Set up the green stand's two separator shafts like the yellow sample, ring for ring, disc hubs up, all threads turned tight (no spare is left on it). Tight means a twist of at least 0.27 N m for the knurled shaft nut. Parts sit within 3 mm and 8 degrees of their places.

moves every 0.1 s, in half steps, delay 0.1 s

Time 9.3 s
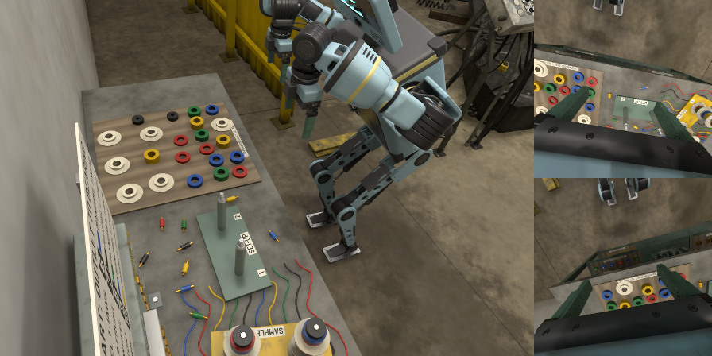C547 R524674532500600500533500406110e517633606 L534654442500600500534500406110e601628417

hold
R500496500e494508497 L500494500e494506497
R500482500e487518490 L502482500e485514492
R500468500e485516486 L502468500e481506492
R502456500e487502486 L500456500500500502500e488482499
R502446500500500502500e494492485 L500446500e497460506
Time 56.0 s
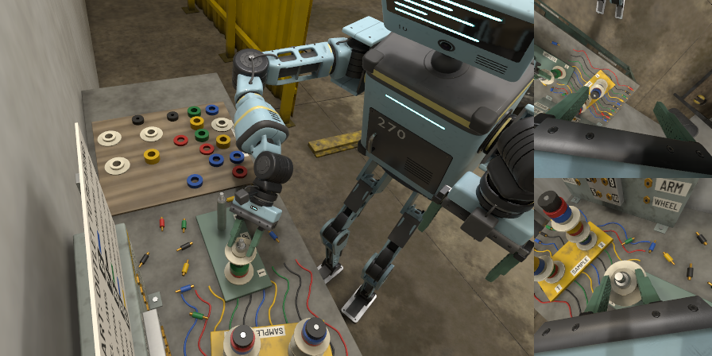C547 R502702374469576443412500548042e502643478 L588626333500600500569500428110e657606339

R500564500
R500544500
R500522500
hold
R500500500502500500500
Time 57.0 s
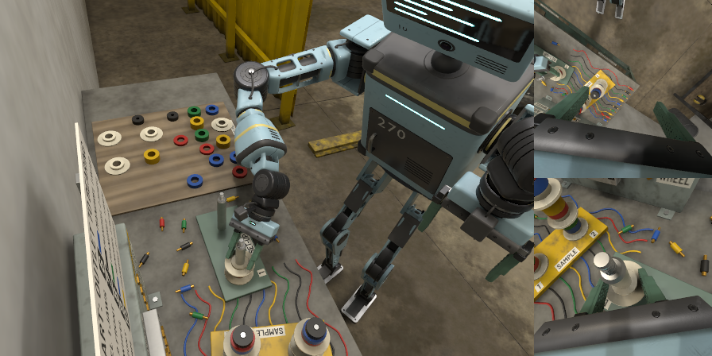C547 R502715374469577444412500548058e503651477 L588626333500600500569500428110e657606339

hold
R500500504
R502498516
R506498537500502500500
R509496565498508500500e482494550
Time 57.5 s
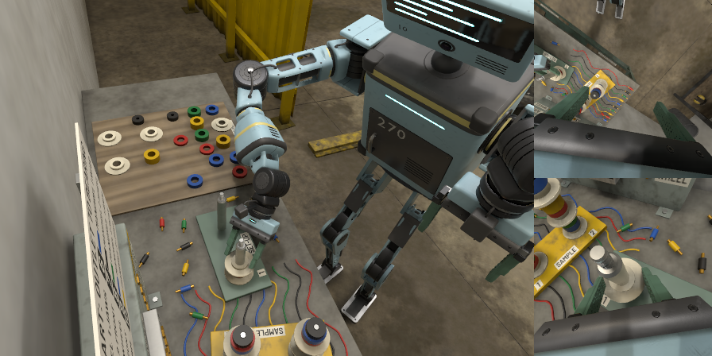C547 R502715376469577444412499548063e503651478 L588626332500600500569500428110e657606339

R508496589500516500500
R505496599500526500500
R503494599500534500500
R499498595500536500500
R496498586500536500500e495500542
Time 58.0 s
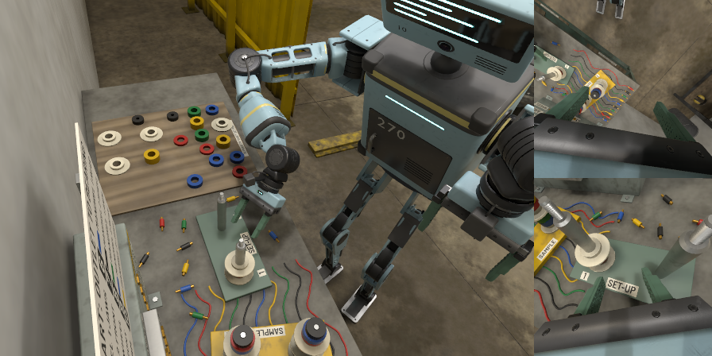C547 R504713401457576451425500566063e499651494 L588626333500600500569500428110e657606339

R493500580500538498500
R491500576502538500500
R493502576502536500500
R492502574500536500500
R490502571500536500500e501502524
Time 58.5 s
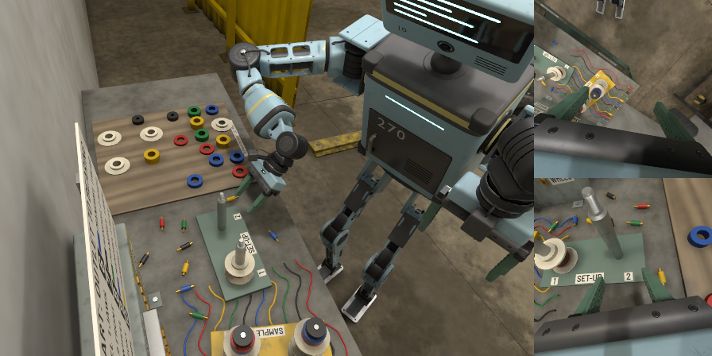C547 R503713423444576469452500588063e498653505 L588626332500600500569500428110e657606339

R490502569502536500500
R490502567502536500500
R492504570500538500500
R490502571500538500500
R488504573500536500500
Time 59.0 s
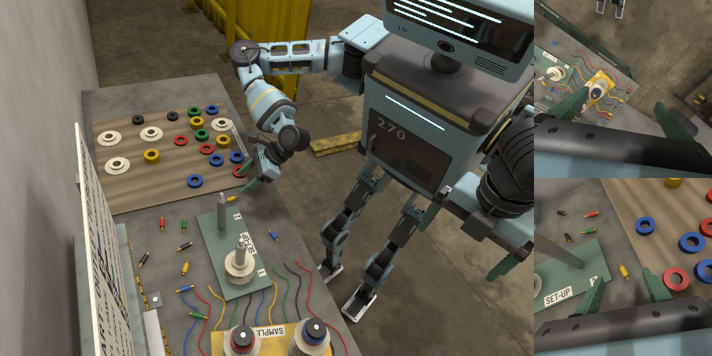C547 R500714442436576490485500599063e499654512 L588626332500600500569500428110e657606339

R488504573500536500500e504496535
R489504577502536500500
R487504581500536500500
R486508587500536500500
R487508593500534500500
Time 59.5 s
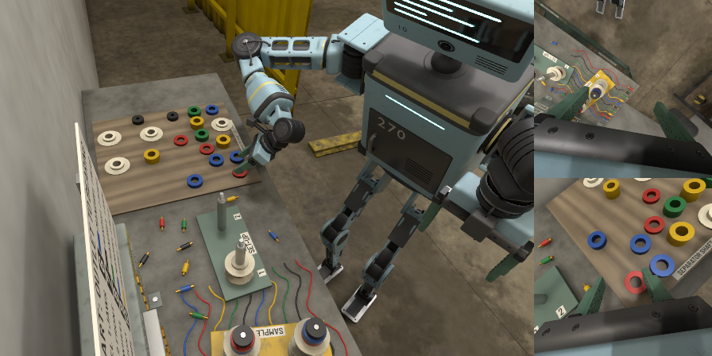C547 R497715464437576512520501598063e500654523 L588626332500600500569500428110e657606339

R487508593500532500500
R489506575502522500500
R494504550502512500500
R497504524500506500500
hold
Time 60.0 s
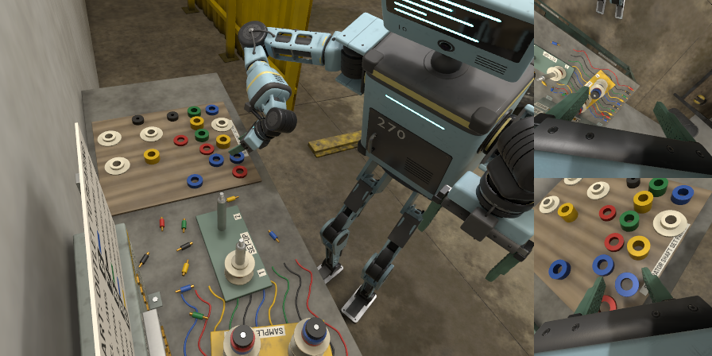C547 R494716484441576526540500592063e505652539 L588626333500600500569500428110e657606339

hold
hold
hold
R500518496500500498500
R501538494e494510481
R500546496
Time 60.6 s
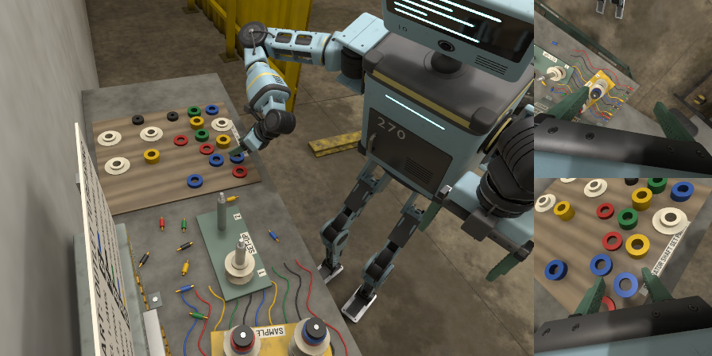C547 R494719483441577526541500591063e505653539 L588626333500600500569500428110e657606339

R500542498
R502532498
R500520500
R500508500
hold
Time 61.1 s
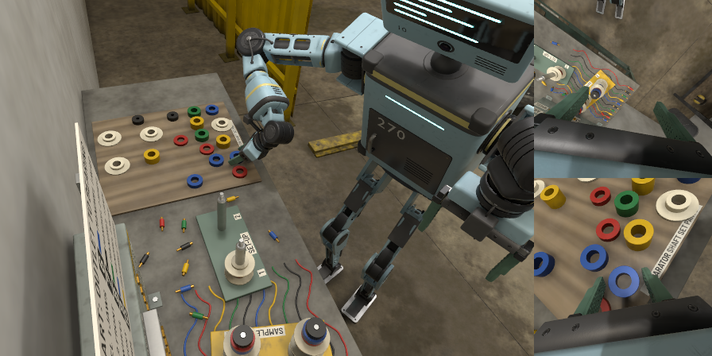C547 R494728483441577526540500591063e505656536 L588626333500600500569500428110e657606339

hold
R500500500500500500460
R500500500500500500460
R500500500500500500460
R500500500500500500490
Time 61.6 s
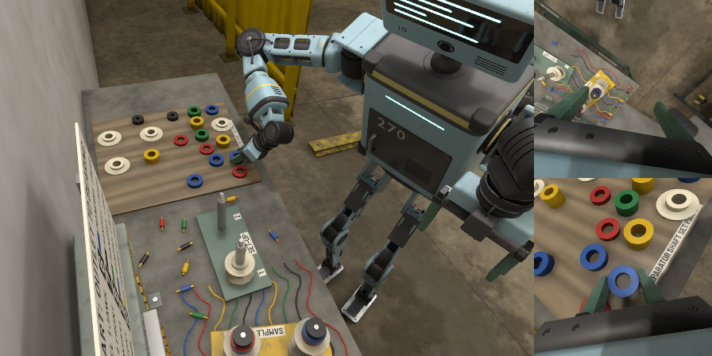C547 R495728483441577526540500591048e505656536 L588626333500600500569500428110e657606339

R500496498500500500490
R499484490500500500490
R498466480
R499442460500492500500
R501426442500484500500
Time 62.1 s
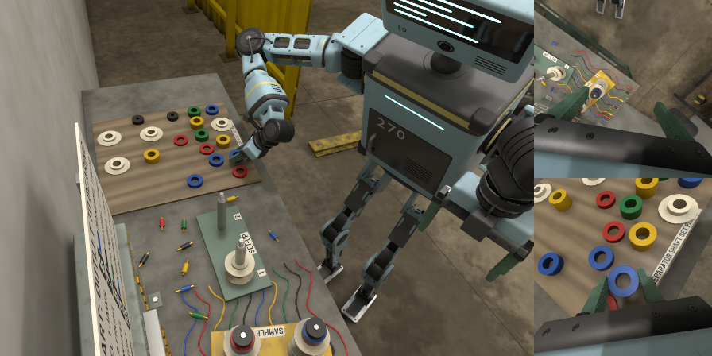C547 R494723480441577526540500592048e504656535 L588626333500600500569500428110e657606339

R502422428500476500500e484474460
R505426420500470500500
R505434418500466500500
R507446420500464500500
R509452421500462500500
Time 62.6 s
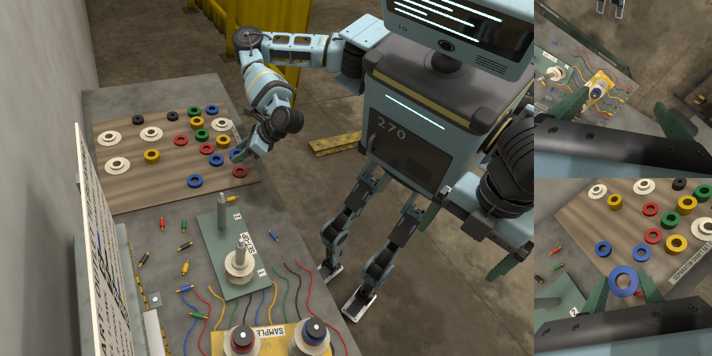C547 R495703459437577509514500599048e500650525 L588626332500600500569500428110e657606339

R511456423500462500500
R509462422500464502500e492478463
R509466424500464502500
R511470425500462500500
R511474423500462500500
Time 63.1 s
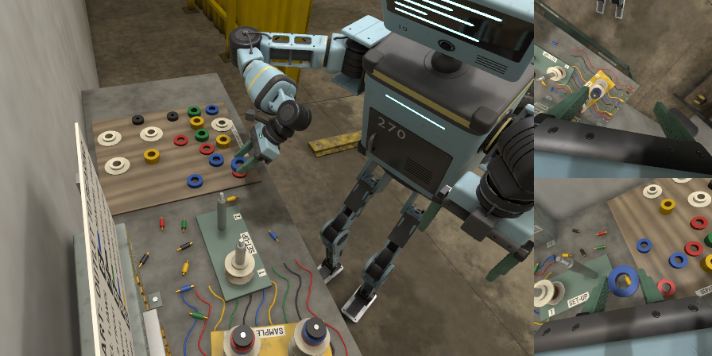C547 R498692437437577487478499598048e498645514 L588626332500600500569500428110e657606339

R511476423498464500500
R509478422498464500500
R509480421500462500500e500484468
R509482419500462500500
R507484416498464500500
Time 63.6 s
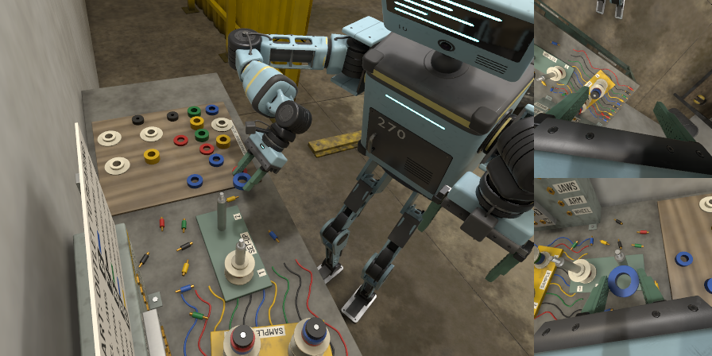C547 R500686415446577466445499584048e497641505 L588626333500600500569500428110e657606339

R506488412498464500500
R507490404500462500500
R506494398500464500500e507494442
R504500396498466500500e511496437
R503504400498470500500
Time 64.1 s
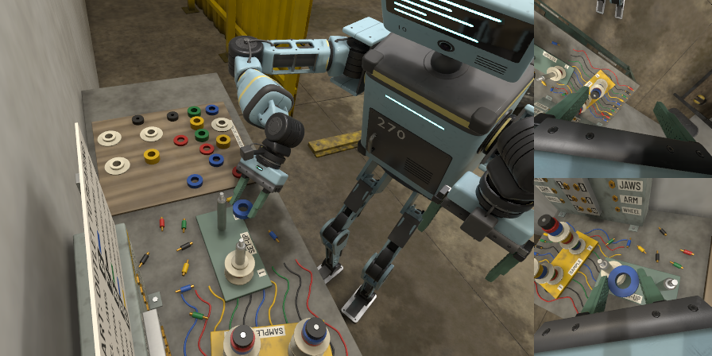C547 R501684389461577449420499560048e498640491 L588626332500600500569500428110e657606339

R501502424498480500500
R499506452500488500500
R499502476
hold
hold
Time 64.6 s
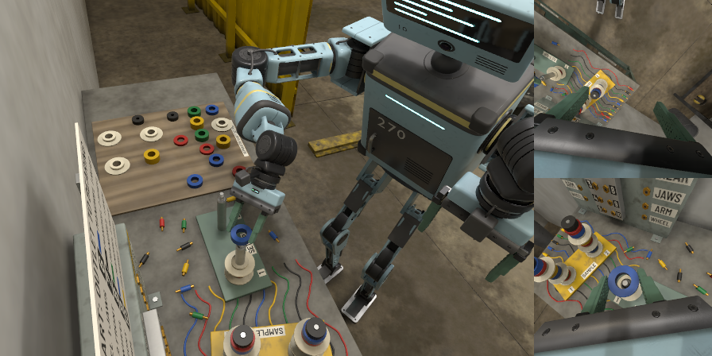C547 R501685374469577444412499548048e501641479 L588626332500600500569500428110e657606339

hold
R500516500
R500534500
R500542500498500500500
R500544500
R500548502
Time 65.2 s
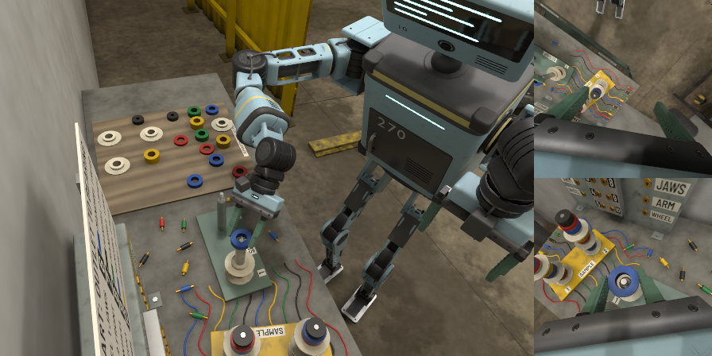C547 R502691374469577444413500548048e502644479 L588626332500600500569500428110e657606339

R500554500
R500568500e505526494
R500572500
R500558500
R500540502
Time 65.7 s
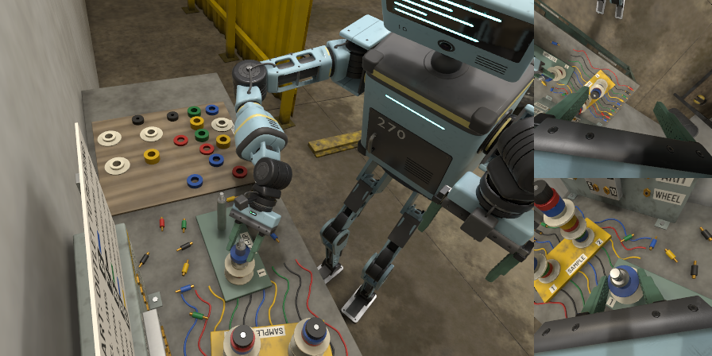C547 R502707374469576444412500548048e503652479 L588626332500600500569500428110e657606339

R500520502
hold
hold
R500502500502500498514
hold
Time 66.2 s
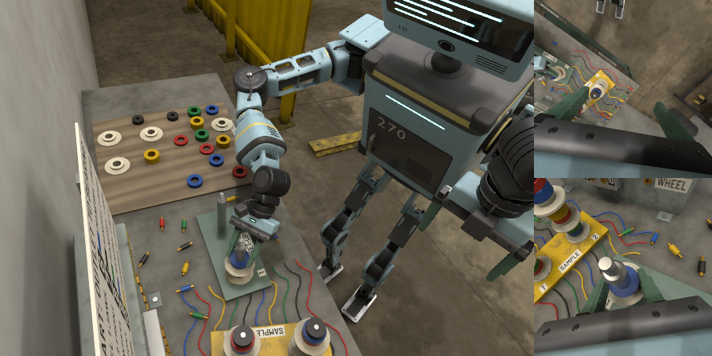C547 R502713374469576443412500548048e503655479 L588626333500600500569500428110e657606339

R498498500500500500500
hold
R500496500
R505486509
R508470521
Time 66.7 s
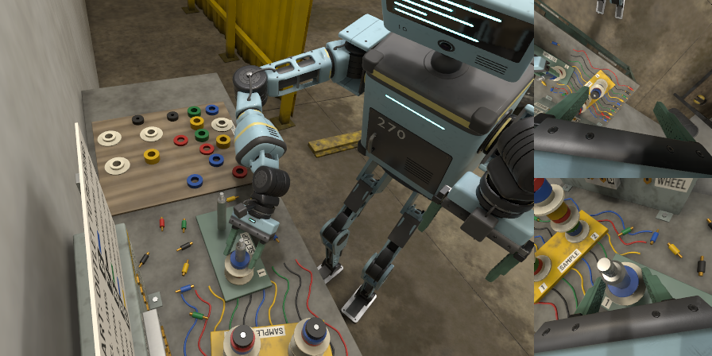C547 R502713374469577444412500548062e503655478 L588626333500600500569500428110e657606339

R504446539
R498428554
R483422562e481452564
R470426565e482452574
R456436567e487462577
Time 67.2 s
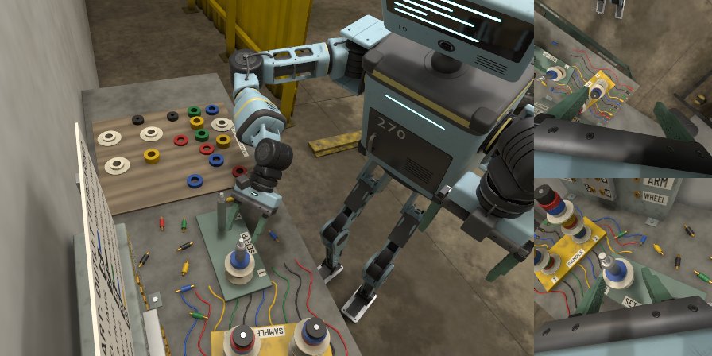C547 R501697386469577444413500548062e499647490 L588626333500600500569500428110e657606339

R444448570e493474582
R434456571e499478582
R431472573e503486581
R427482572e507494579
R425494574e510500574
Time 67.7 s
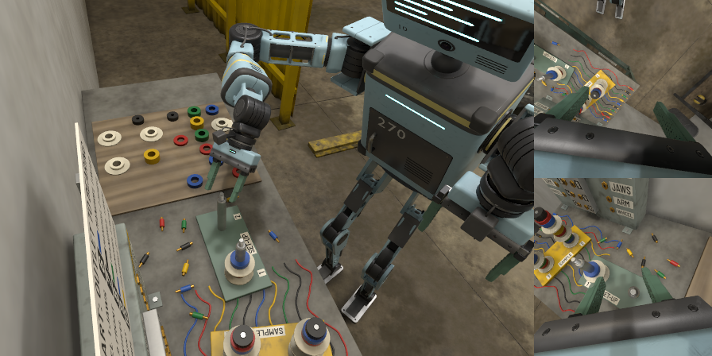C547 R486684405469577444412500548062e498640512 L588626333500600500569500428110e657606339

R425506574e512502570
R425514574e513504560
R425520572
R429528573
R431534573
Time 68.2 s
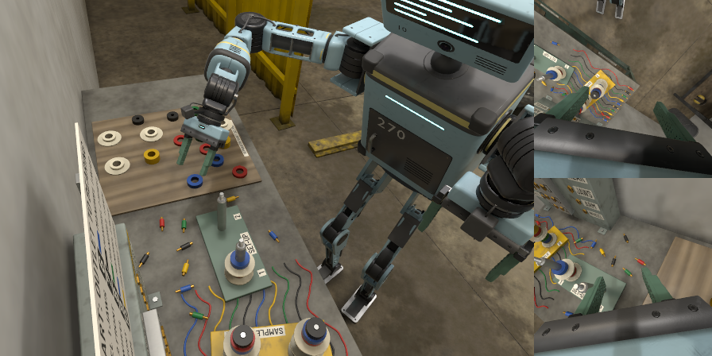C547 R465685426469577444412501548062e501641531 L588626333500600500569500428110e657606339

R433536573
R436542571
R436546571
R438548571
R440550572
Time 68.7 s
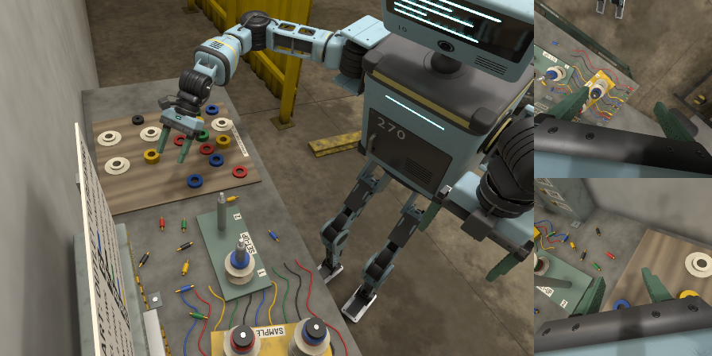C547 R447696446470577444412501548062e505644540 L588626333500600500569500428110e657606339

R442552572e505506509
R444552572
R446550570
R452552565
R462540550
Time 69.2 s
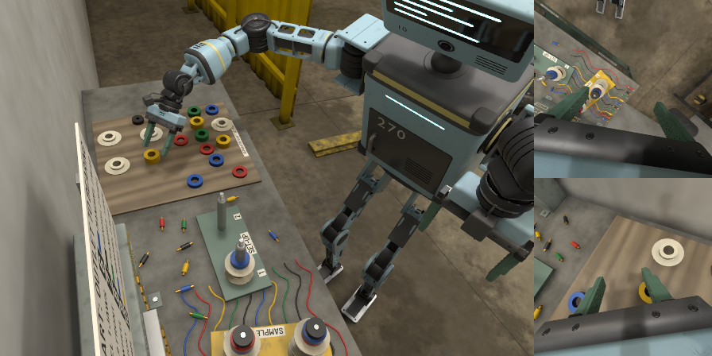C547 R431710466470577444413501549062e506647542 L588626333500600500569500428110e657606339

R476526534
R488512517
hold
hold
hold
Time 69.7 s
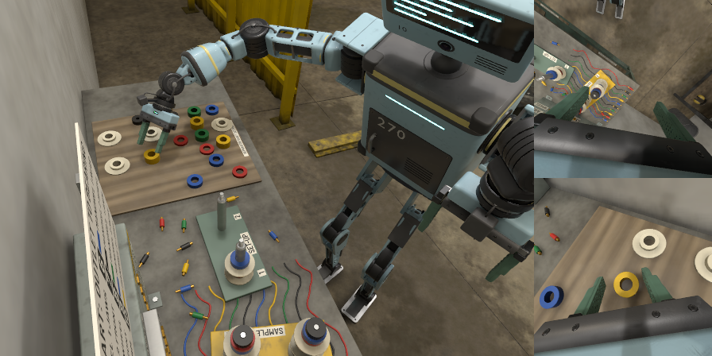C547 R425717474470577444412501548062e506651541 L588626333500600500569500428110e657606339

R502520500500500502500
R502538502
R502546502
R500542500
R500532498
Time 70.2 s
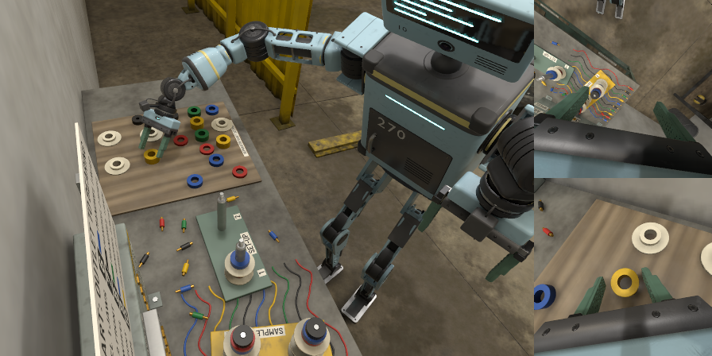C547 R426723474469577444412500548062e506653539 L588626333500600500569500428110e657606339

R500520502
hold
R500504500
hold
hold
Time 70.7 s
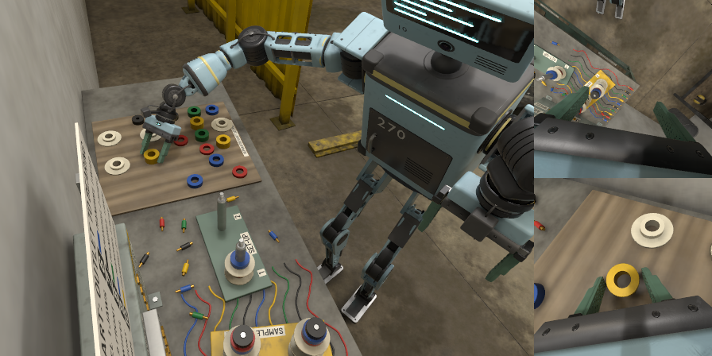C547 R426728474469577444412500548062e505656538 L588626333500600500569500428110e657606339

R500500500500500500460
R500500500500500500460
R500500500500500500460
R500500500500500500490
R502498498500500500490
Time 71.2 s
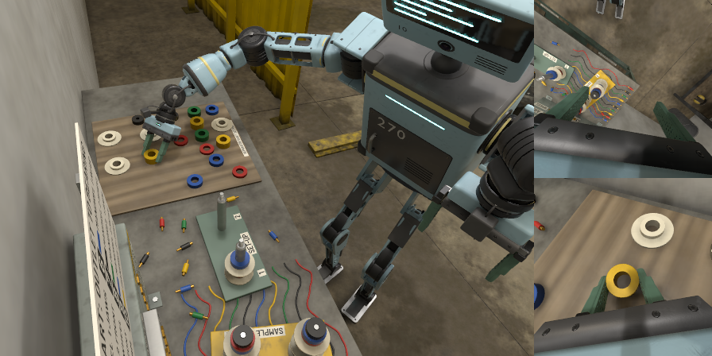C547 R426728474469577444412500548048e505656538 L588626333500600500569500428110e657606339

R510492487500500500490
R518482470
R530470447
R540458430
R547452423
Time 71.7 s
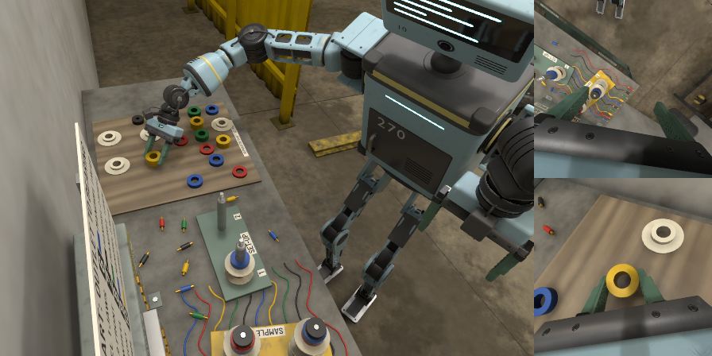C547 R430725468469577444412500548048e505653539 L588626333500600500569500428110e657606339

R549452421500498500500e493470491
R551454421
R551452419
R551454421
R551454421
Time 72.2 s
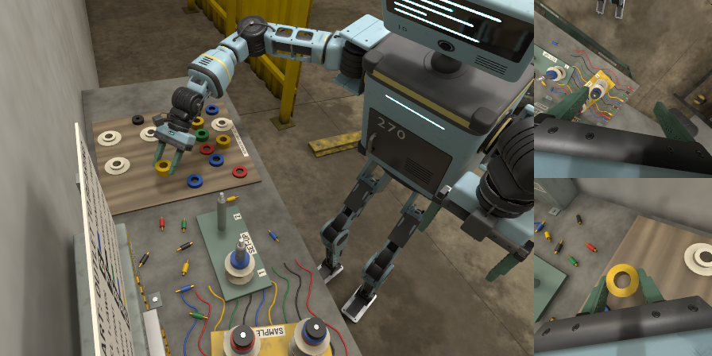C547 R443712446469577444412499548048e503647536 L588626333500600500569500428110e657606339

R553454421
R555454422
R555454424
R555456424e488482450
R557458422e488480446
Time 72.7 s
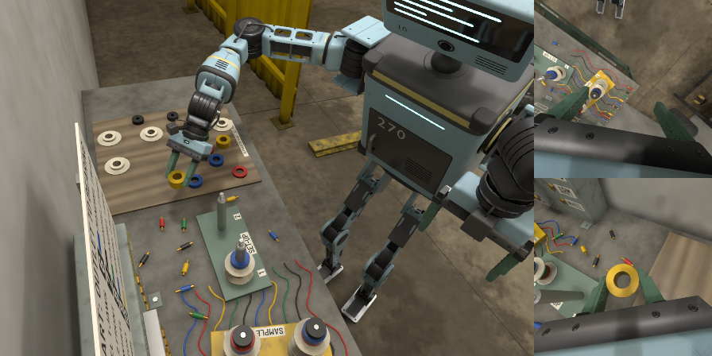C547 R458699424469577444412499548048e500644526 L588626333500600500569500428110e657606339

R561460422e490484445
R563466425e493486441
R563464425e495484437
R565472425e497488433
R567476423e500490426
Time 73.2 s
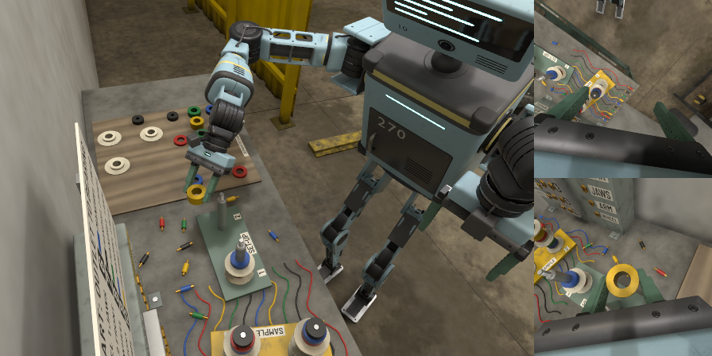C547 R474689403469577444412499548048e497639510 L588626333500600500569500428110e657606339

R571482424e505490422
R571488426e509492422
R573494428e513496421
R570502433e517500423
R554504450
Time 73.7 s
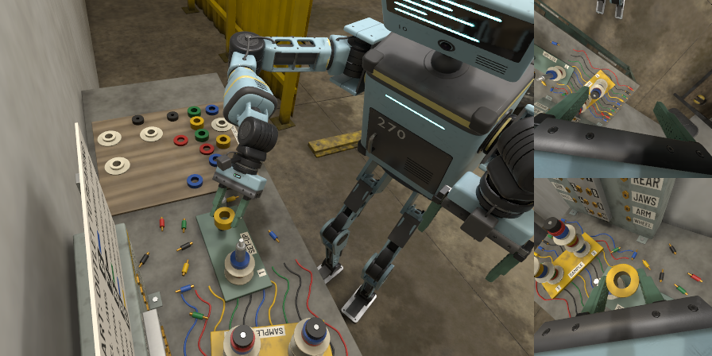C547 R493685382469577444412499548048e499637488 L588626333500600500569500428110e657606339

R536504468
R518504486
hold
hold
hold
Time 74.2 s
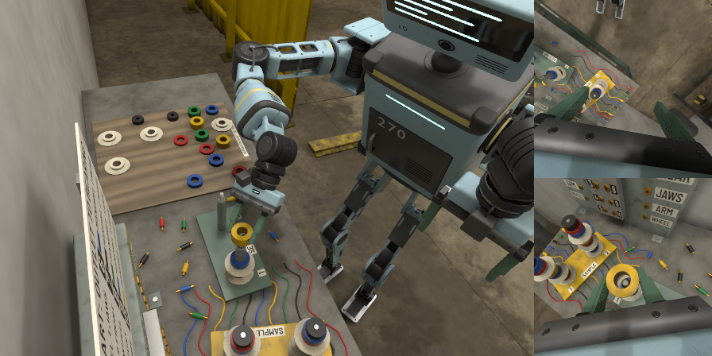C547 R502685374469576444412499548048e502637479 L588626333500600500569500428110e657606339

R500514500500500498500
R500528500
R498536500
R498538500
R500542500
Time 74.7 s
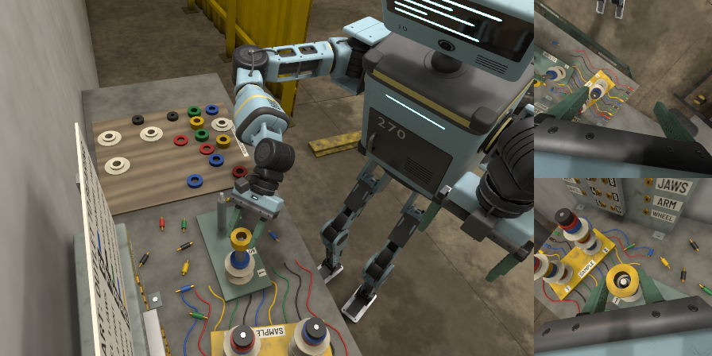C547 R501692374470577444412500548048e502640479 L588626332500600500569500428110e657606339

R500542500
R500554500500502500500e502524496
R500560500e503526494
R500552500e502524496
R500534500
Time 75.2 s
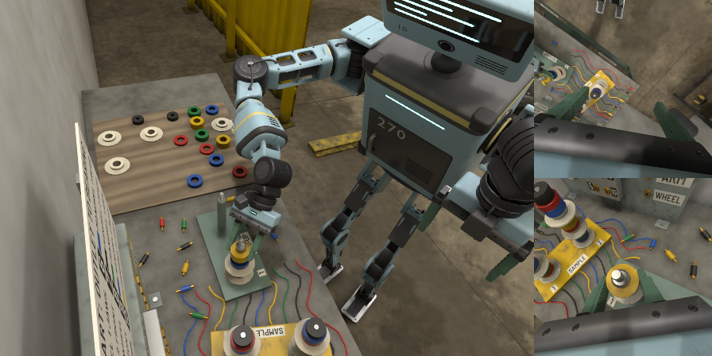C547 R502706374469577444412500548048e502647478 L588626332500600500569500428110e657606339

R500516500
hold
hold
R500504500500500498514
hold
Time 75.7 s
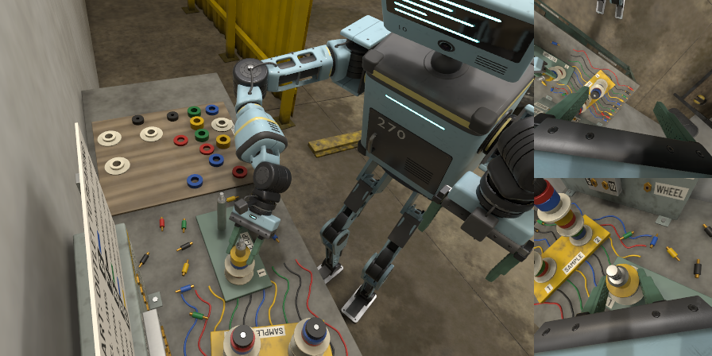C547 R502709374469576444412500548048e503649478 L588626333500600500569500428110e657606339

hold
hold
R502496502
R505482509
R506464517
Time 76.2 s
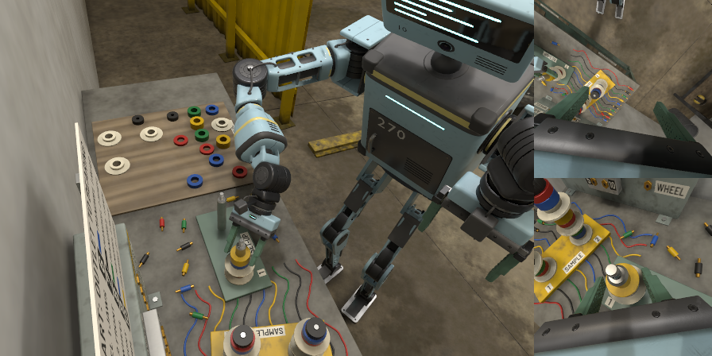C547 R502709374470577444412501548062e502650478 L588626332500600500569500428110e657606339

R506440533
R502424551
R487422563500502500500e483452564
R472432573
R457446580502502500500
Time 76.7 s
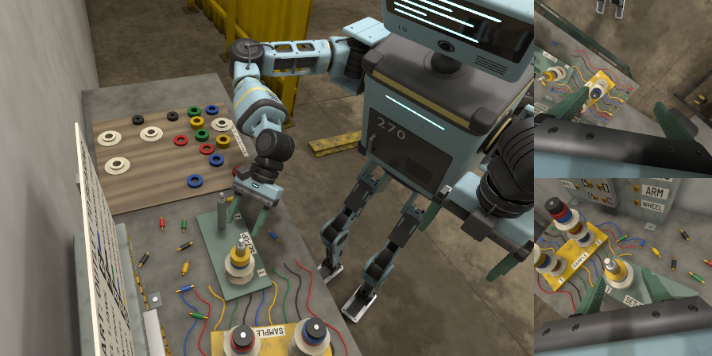C547 R501691387469576444413501549062e499641489 L588626333500600500569500428110e657606339

R446460582502502500500
R440476584500504500500e500486593
R438488586
R436498585500504500500
R434506585
